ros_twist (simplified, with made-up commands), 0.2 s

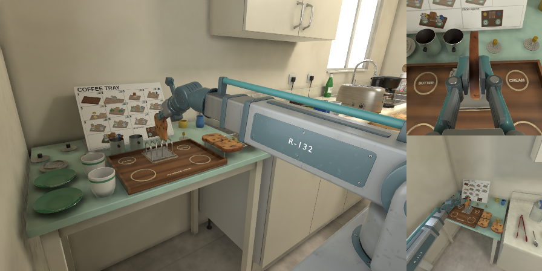R 803 61 181, 88 -1 -48, -1 -100 1, 12. Base. Camera 20 427 398, 77 -55 -33, -58 -82 1

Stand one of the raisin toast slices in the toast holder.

twist: {linear: {x: 0.000, y: 0.001, z: -0.049}, angular: {x: 0.04, y: 0.02, z: 0.04}}
gripper: {position: 0.009}
cmd_vel: {linear: {x: 0.000, y: 0.000}, angular: {z: 0.00}}
